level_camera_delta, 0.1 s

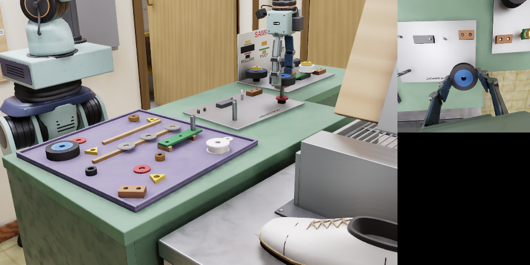R 223 330 1273, 1 100 0, 55 0 84, 71. Base. Camera 417, -1 36 93, 100 4 0

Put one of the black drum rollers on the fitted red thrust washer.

R500500499500500500491
